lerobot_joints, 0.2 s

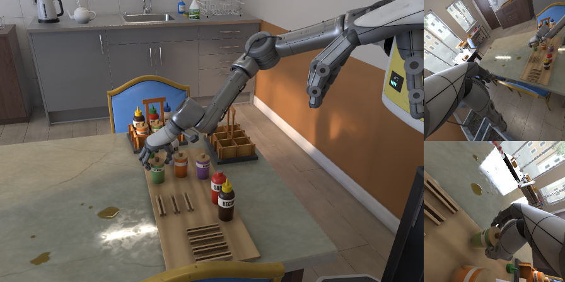R joints 61 43 -95 69 31 -35 62, 785 -286 85, 7 -27 -96, 97 26 0, 52, tips 13 17 134, 26 85 135, 7 84 135, -11 44 71. L joints 21 86 27 130 103 -93 25, 453 400 589, 0 0 -100, -91 42 0, 104, tips 9 10 133, 25 -112 135, 7 -113 135, -11 -113 131. Torso joints 836. Base. Camera 694 829 763, -8 -88 -47, -100 8 1
{"right_j1.pos": 61.4, "right_j2.pos": 42.9, "right_j3.pos": -95.4, "right_j4.pos": 69.4, "right_j5.pos": 31.0, "right_j6.pos": -35.4, "right_j7.pos": 61.7, "right_grip.pos": 50, "right_thumb_x.pos": 13.1, "right_thumb_y.pos": 16.8, "right_thumb_z.pos": 133.8, "right_index_x.pos": 25.7, "right_index_y.pos": 84.7, "right_index_z.pos": 135.3, "right_middle_x.pos": 7.0, "right_middle_y.pos": 84.5, "right_middle_z.pos": 135.2, "right_ring_x.pos": -10.7, "right_ring_y.pos": 43.6, "right_ring_z.pos": 71.1, "left_j1.pos": 20.8, "left_j2.pos": 86.1, "left_j3.pos": 26.9, "left_j4.pos": 129.9, "left_j5.pos": 103.5, "left_j6.pos": -93.0, "left_j7.pos": 25.5, "left_grip.pos": 100, "left_thumb_x.pos": 8.8, "left_thumb_y.pos": 10.0, "left_thumb_z.pos": 133.1, "left_index_x.pos": 24.9, "left_index_y.pos": -112.4, "left_index_z.pos": 134.9, "left_middle_x.pos": 6.5, "left_middle_y.pos": -112.6, "left_middle_z.pos": 135.3, "left_ring_x.pos": -11.3, "left_ring_y.pos": -113.2, "left_ring_z.pos": 131.3, "t1.pos": 835.9, "forward.pos": 0.0, "left.pos": 0.0, "turn_left.pos": 0.0}

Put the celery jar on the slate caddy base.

{"right_j1.pos": 61.4, "right_j2.pos": 42.9, "right_j3.pos": -95.4, "right_j4.pos": 69.4, "right_j5.pos": 31.0, "right_j6.pos": -35.4, "right_j7.pos": 61.8, "right_grip.pos": 47, "right_thumb_x.pos": 13.1, "right_thumb_y.pos": 19.8, "right_thumb_z.pos": 133.8, "right_index_x.pos": 25.7, "right_index_y.pos": 82.7, "right_index_z.pos": 135.3, "right_middle_x.pos": 7.0, "right_middle_y.pos": 82.5, "right_middle_z.pos": 135.2, "right_ring_x.pos": -10.7, "right_ring_y.pos": 43.6, "right_ring_z.pos": 71.2, "left_j1.pos": 20.8, "left_j2.pos": 86.1, "left_j3.pos": 26.8, "left_j4.pos": 129.9, "left_j5.pos": 103.5, "left_j6.pos": -93.0, "left_j7.pos": 25.5, "left_grip.pos": 100, "left_thumb_x.pos": 8.8, "left_thumb_y.pos": 9.9, "left_thumb_z.pos": 133.1, "left_index_x.pos": 24.9, "left_index_y.pos": -112.5, "left_index_z.pos": 134.8, "left_middle_x.pos": 6.5, "left_middle_y.pos": -112.6, "left_middle_z.pos": 135.3, "left_ring_x.pos": -11.3, "left_ring_y.pos": -113.2, "left_ring_z.pos": 131.3, "t1.pos": 835.9, "forward.pos": 0.0, "left.pos": -0.1, "turn_left.pos": 0.0}
